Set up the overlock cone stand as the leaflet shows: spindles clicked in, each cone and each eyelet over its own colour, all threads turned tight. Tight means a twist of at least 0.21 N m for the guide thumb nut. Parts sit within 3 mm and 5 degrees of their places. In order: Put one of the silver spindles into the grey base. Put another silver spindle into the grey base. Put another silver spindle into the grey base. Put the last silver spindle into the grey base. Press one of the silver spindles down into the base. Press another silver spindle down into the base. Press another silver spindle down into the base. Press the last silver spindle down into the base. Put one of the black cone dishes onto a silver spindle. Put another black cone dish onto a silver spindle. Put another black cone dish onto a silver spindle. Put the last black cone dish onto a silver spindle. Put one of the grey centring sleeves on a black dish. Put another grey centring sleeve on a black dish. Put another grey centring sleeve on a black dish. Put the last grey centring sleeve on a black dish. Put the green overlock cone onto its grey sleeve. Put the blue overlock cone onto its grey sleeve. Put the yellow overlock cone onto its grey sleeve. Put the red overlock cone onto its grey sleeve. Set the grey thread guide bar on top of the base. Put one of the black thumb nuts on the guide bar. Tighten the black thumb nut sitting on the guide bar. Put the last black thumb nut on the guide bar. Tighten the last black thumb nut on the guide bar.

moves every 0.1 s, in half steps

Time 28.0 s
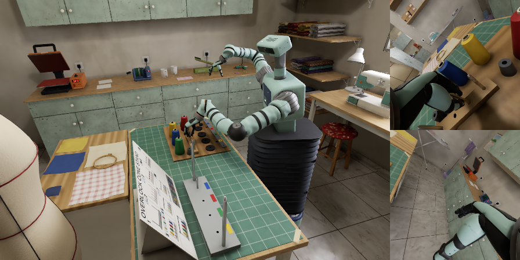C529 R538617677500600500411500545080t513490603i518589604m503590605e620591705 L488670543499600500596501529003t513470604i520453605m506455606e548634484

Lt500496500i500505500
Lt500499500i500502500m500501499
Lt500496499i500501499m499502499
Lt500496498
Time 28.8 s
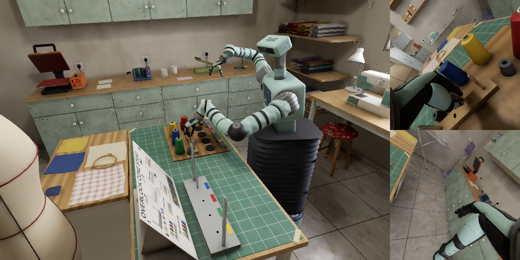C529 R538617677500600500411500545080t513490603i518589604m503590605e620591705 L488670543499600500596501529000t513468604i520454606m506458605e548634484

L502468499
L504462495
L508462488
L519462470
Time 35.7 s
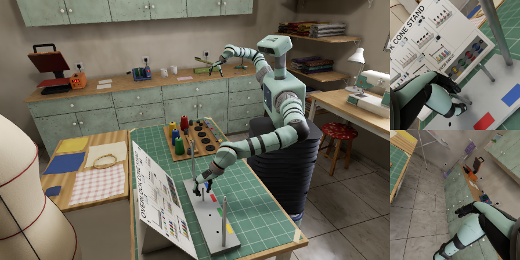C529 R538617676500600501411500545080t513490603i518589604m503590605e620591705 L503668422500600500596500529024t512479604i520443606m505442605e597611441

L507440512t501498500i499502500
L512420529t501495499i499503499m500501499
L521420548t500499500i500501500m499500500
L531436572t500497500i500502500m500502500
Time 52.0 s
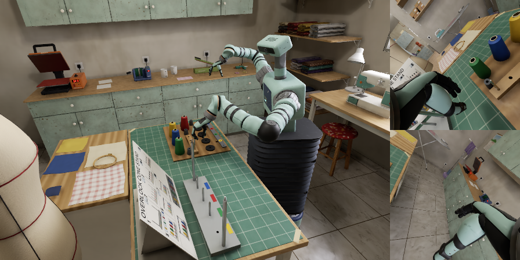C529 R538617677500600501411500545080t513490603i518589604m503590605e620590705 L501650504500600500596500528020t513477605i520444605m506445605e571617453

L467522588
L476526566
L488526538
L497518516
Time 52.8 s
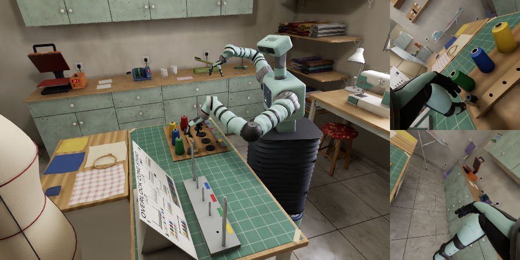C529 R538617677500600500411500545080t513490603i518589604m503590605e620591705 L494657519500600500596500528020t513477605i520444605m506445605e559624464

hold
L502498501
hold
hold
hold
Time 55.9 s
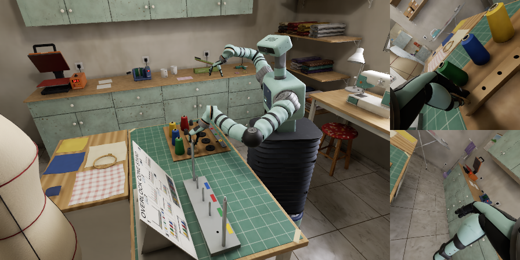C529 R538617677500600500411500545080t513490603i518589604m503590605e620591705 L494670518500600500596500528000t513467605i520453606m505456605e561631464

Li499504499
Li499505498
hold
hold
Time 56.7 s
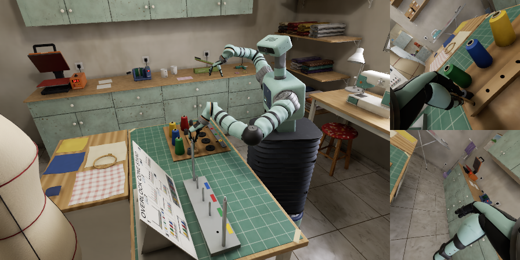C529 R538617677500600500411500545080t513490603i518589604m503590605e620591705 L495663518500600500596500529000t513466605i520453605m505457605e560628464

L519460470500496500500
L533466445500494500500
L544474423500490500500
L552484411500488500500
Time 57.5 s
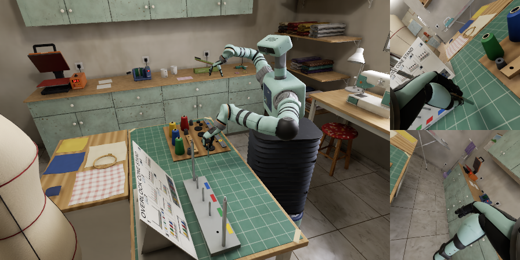C529 R538617677500600500411500545080t513490603i518589604m503590605e620591705 L513657487499600500590500543000t512466605i520453605m505457605e588610444

L540498401500484500500
L532496399498484499500
L523496396498484499500
L517498394500484500500
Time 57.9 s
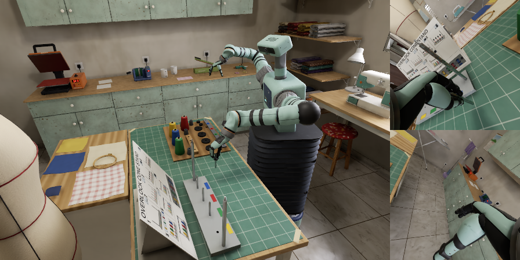C529 R538617677500600500411500545080t513490603i518589604m503590605e620590705 L521657462499600500584500554000t512466605i520453605m505457605e604593443

L513498395500484500500
L506496395500482500500
L501496394500482500500
L496498394498484499500
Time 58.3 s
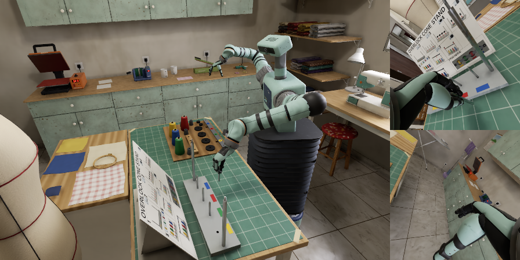C529 R538617677500600500411500545080t513490603i518589604m503590605e620590705 L522657438500600501576500565000t512466605i520453605m505457605e609585445

L490498395498484499500
L486498395500484500500
L485500397500486500500
L483500397498486501500
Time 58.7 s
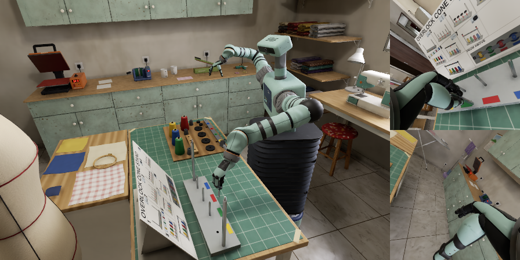C529 R538617676500600500411500545080t513490603i518589604m503590605e620590705 L519657415500600501568499573000t512466605i520453605m505457605e607591444

L481502396498486501500
L482506399498486499500
L484512401498488499500
L483516409498490501500
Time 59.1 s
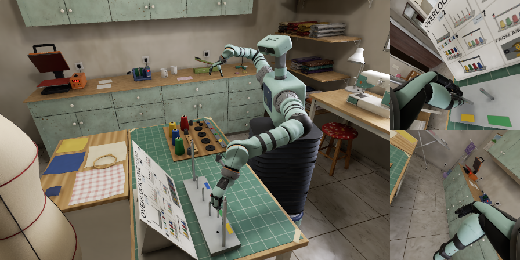C529 R538617676500600500411500545080t513490603i518589604m503590605e620590705 L516659392500600501561500579000t512466605i520453605m505457605e599605442

L488522436498492501500
L494524465498494499500
L498514487
hold
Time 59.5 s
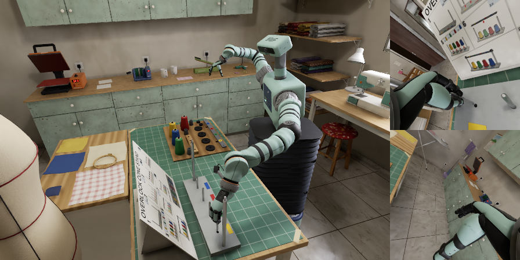C529 R538617676500600501411500545080t513490603i518589604m503590605e620590705 L515663384500600500558500581000t512466605i520453605m505457605e591614443

hold
hold
hold
Lt500495498i499505499
hold
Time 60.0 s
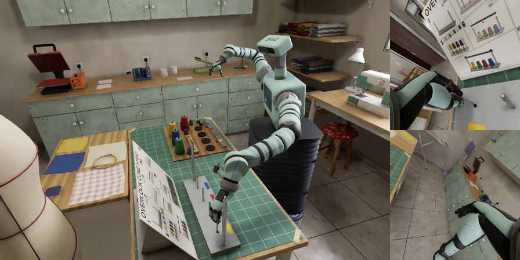C529 R538617676500600501411500545080t513490603i518589604m503590605e620590705 L514663384500600500558500581000t512466605i520453606m505457605e591614443

hold
hold
hold
L503494505
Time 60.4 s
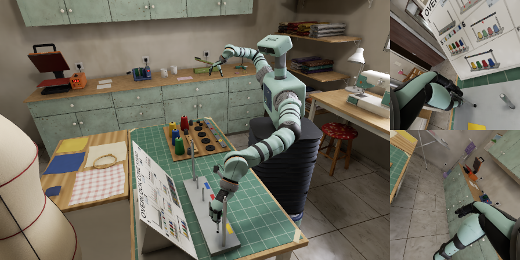C529 R538617676500600501411500545080t513490603i518589604m503590605e620590705 L514663384500600500558500581000t511466604i520454606m505457605e591614443

hold
hold
hold
L499504502
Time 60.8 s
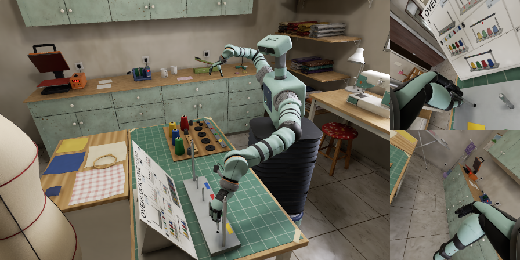C529 R538617676500600501411500545080t513490603i518589604m503590605e620590705 L514663385500600500558500581000t511466604i520454606m505457605e591613443

L499510502
L500510500
L502508501
L504508501
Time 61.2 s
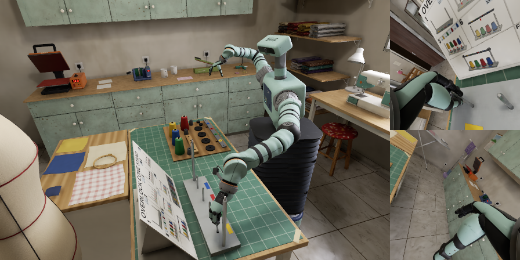C529 R538617676500600501411500545080t513490603i518589604m503590605e620590705 L514666384500600500558500581000t511466604i520454606m505457605e590615443

L506508502
L507506504
L509504505
hold
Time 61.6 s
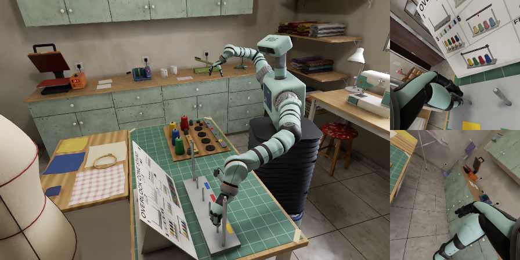C529 R538617676500600501411500545080t513490603i518589604m503590605e620590705 L515669385500600500558500581000t511466604i520454606m505457605e591615443

hold
hold
Lt502497499i499502499m500500499
Lt502503500i500497500m501494500
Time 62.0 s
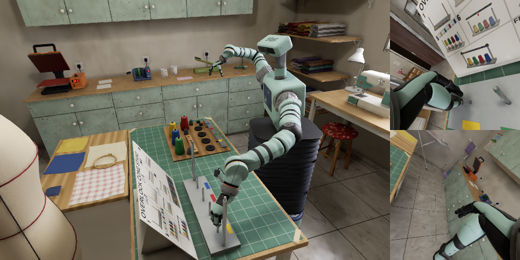C529 R538617676500600501411500545080t513490603i518589604m503590605e620590705 L515669385500600500558500581000t511466604i520454606m505457605e592615443

Lt501510500i501491500m501487501
Lt501512500i501490499m500487500
Li500490499m500488500
Lm500492499
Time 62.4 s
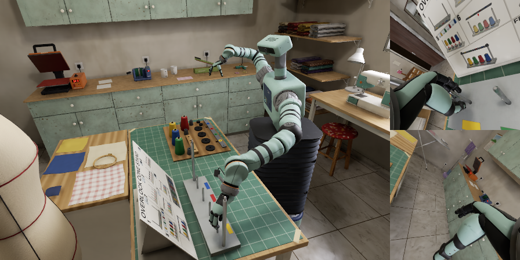C529 R538617676500600501411500545080t513490603i518589604m503590605e620590705 L515669385500600500558500581018t513475604i521445605m505446605e592615443

Li499498500m500497500
Lm500501500
L502490501499504502500
L502478501499510502500i500501500
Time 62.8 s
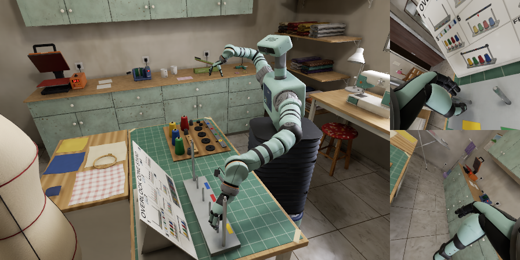C529 R538617676500600501411500545080t513490603i518589604m503590605e620590705 L515668385500600500559500581025t513479604i520442605m505441605e592615443

L504464501500518500500
L503456503500522500500
L504458501500522500500
L506466495500520500500
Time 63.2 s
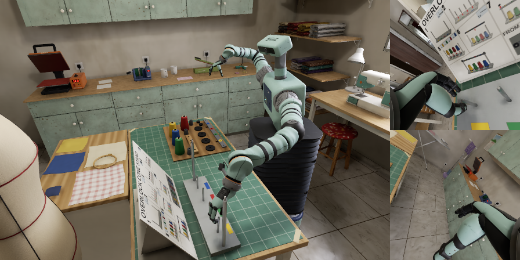C529 R538617676500600501411500545080t513490603i518589604m503590605e620590705 L515661385500600499569501572024t513479604i520442605m505442605e593612442

L506478495502514501500
hold
L502494501
hold
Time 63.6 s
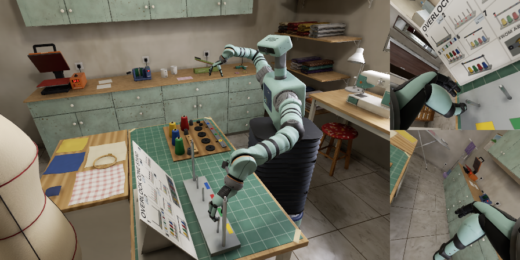C529 R538617676500600501411500545080t513490603i518589604m503590605e620590705 L516658384499600501575500566024t513479604i520442605m505442605e593612442

hold
Lt503499500i500496501m500499501
Lt523489498i501483501m500490502
Lt539472488i502462494m500465502
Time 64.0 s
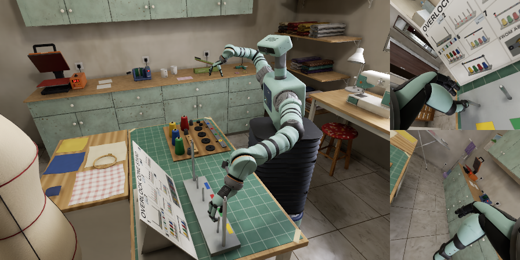C529 R538617676500600501411500545080t513490603i518589604m503590605e620590705 L516658384499600500575500566028t526474604i521432606m505436607e593612442

Lt539457474i502447479m499442489
Lt519449464i501458478m498445481
Lt498457467i500478485m498463478
Lt488475481i500492493
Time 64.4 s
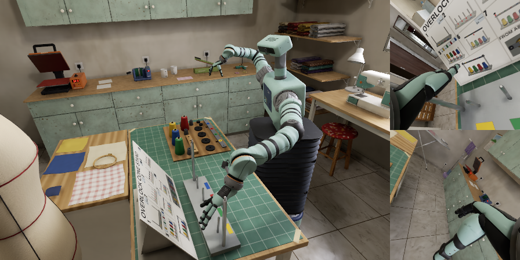C529 R538617676500600501411500545080t513490603i518589604m503590605e620590705 L516658384499600501575500566027t556419566i522384586m504375589e593612442

Lt492492494i499500501m500495495
Lt496505505i494518514m499517512
Lt494517510i491546523m499557518
Lt486529510i494566517m501583492
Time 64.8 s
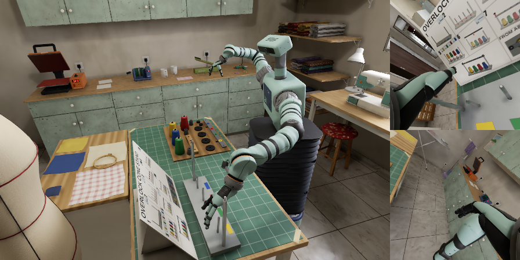C529 R538617676500600501411500545080t513490603i518589604m503590605e620590705 L516658384499600500575500566002t546425572i515412604m502410605e593612442

Lt475536502i499561505m502569462
Lt476532497i501536497
Lt482522495m502508478
Lt492509496i499503499
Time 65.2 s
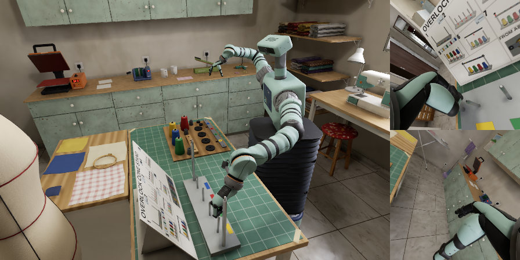C529 R538617676500600501411500545080t513490603i518589604m503590605e620590705 L516658384499600500575500566000t523461571i515460605m505463564e593612442

Lt494504497m500501498
L503502503
L505512510498500499500i500501500
L505514510t499500498
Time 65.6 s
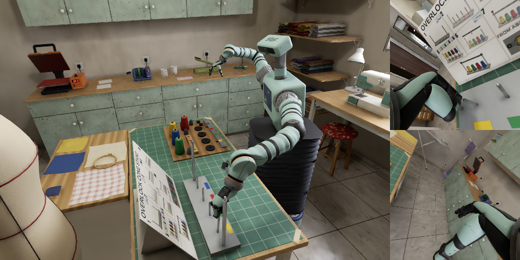C529 R538617676500600501411500545080t513490603i518589604m503590605e620590705 L516660385500600500575500566000t518463569i514460605m505464563e594612442

L503510505
L500506500
L497502495
L497506495
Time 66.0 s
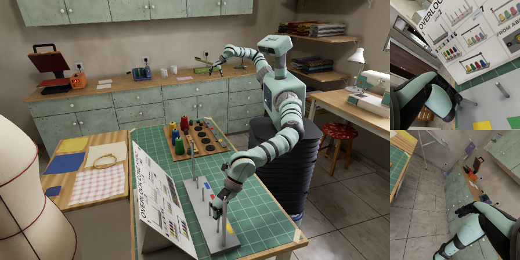C529 R538617677500600500411500545080t513490603i518589604m503590605e620590705 L515661384500600500575500566000t518463567i515462604m505464563e593613442

L497512495
L499518498
L501526498i499495502
L502530499i499496501
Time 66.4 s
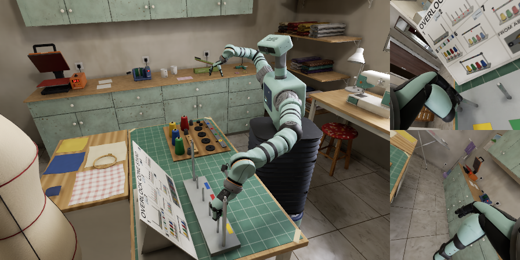C529 R538617677500600500411500545080t513490603i518589604m503590605e620590705 L515662384499600499575502567000t518463567i515462604m505464563e591615443

Li499495502
L501522498
L501504498
L501488498501500498500i499495501
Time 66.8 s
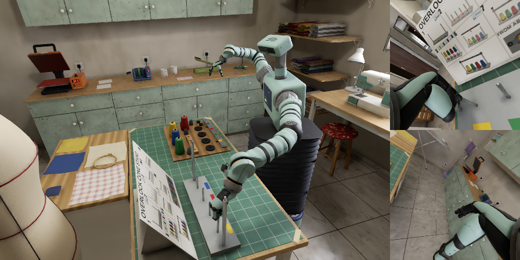C529 R538617677500600500411500545080t513490603i518589604m503590605e620590705 L515662384499600499575501566000t518463567i515461604m505464563e592615443

L501474498
L504470501
L505478504i500498501
Li500499500
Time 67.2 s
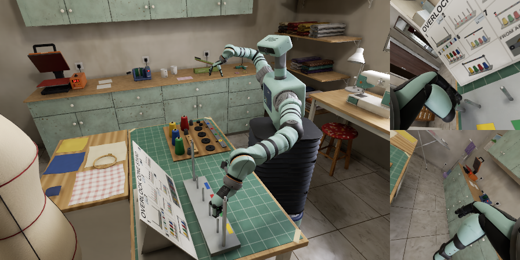C529 R538617676500600501411500545080t513490603i518589604m503590605e620591705 L515658384500600499575501567000t518463567i514459605m505464563e592613443

Li500501500
Li500501500
hold
hold
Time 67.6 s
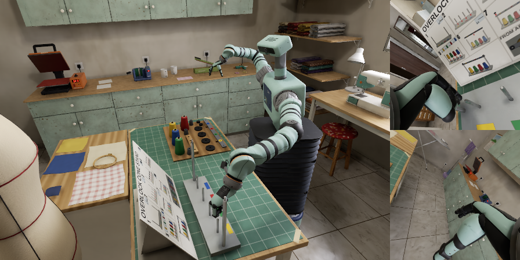C529 R538617676500600501411500545080t513490603i518589604m503590605e620590705 L515658384500600499575501567000t518463567i514460605m505464563e592613443

L499496518
L493496538
L487496557
L483496570e511474497
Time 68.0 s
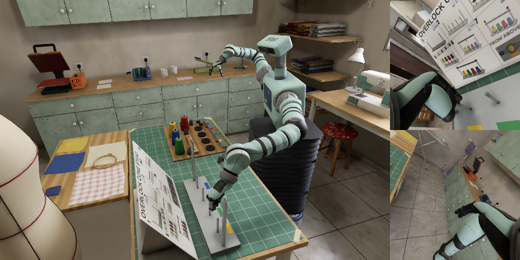C529 R538617676500600501411500545080t513490603i518589604m503590605e620590705 L513658391500600499575501567000t518463567i515460604m505464563e595610442

L484498568502500499500
L488502555
L492510533
L498520514
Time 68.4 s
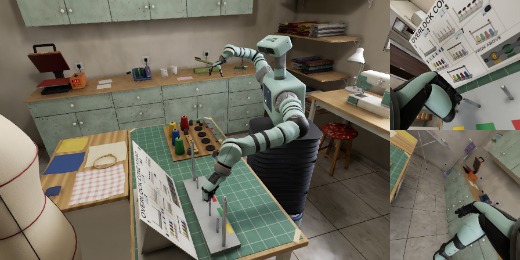C529 R538617677500600500411500545080t513490603i518589604m503590605e620591705 L509659402500600500574500567000t518463567i515460604m505464563e596607442

L501524504
L504522501
L504524501
L502530501
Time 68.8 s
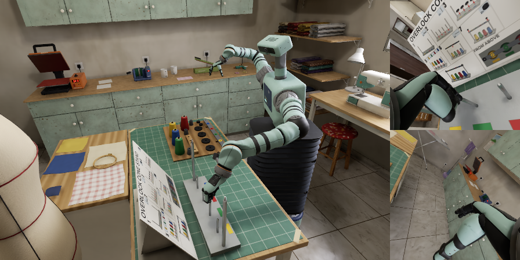C529 R538617677500600500411500545080t513490603i518589604m503590605e620591705 L509662403499600500574501567000t518463567i515461604m505464563e596608442

L501532498i500498501
L501530498
L502514499
L502498499i499497501
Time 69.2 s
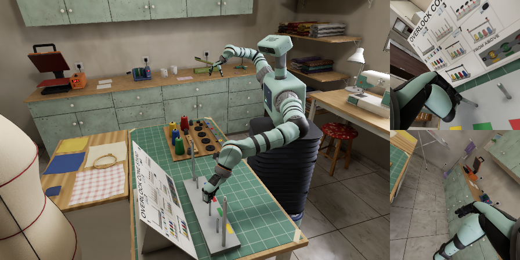C529 R538617677500600500411500545080t513490603i518589604m503590605e620591705 L509662403500600500574501567000t518463567i515460605m505464563e596609442

L501484498
L502472499
L506474502
L505486504i500501500
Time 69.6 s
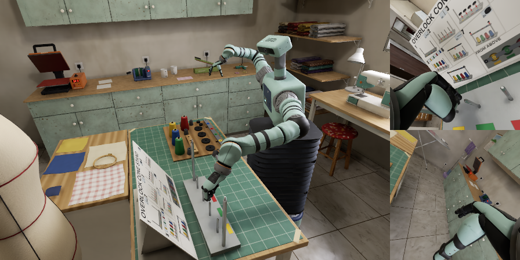C529 R538617676500600501411500545080t513490603i518589604m503590605e620591705 L509658403500600500575500567000t518463567i514458605m505464563e597606442

hold
hold
hold
hold
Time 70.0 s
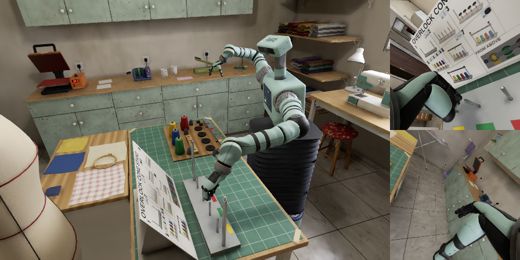C529 R538617676500600501411500545080t513490603i518589604m503590605e620591705 L509658403500600500575500567000t518463567i514459605m505464563e597607442

hold
L502496501
hold
hold
L499496516
